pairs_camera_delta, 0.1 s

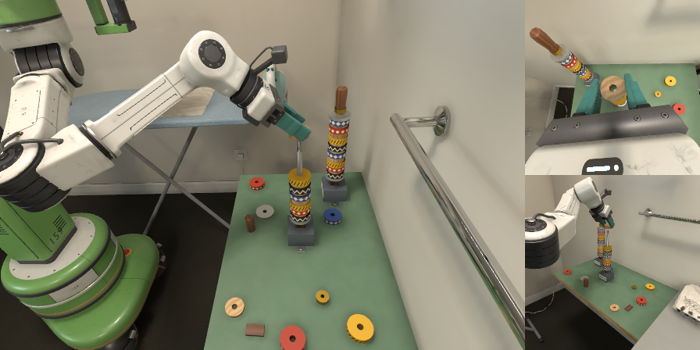R 76 -100 590, 78 44 45, 11 61 -78, 43. Base. Camera 640, -9 -78 -62

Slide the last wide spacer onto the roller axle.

position x=+1 y=+16 z=+10 rotation rx=-0.1 ry=+0.0 rz=+0.0 grip=-10 | base forward=+0 left=+0 turn_left=+0.0
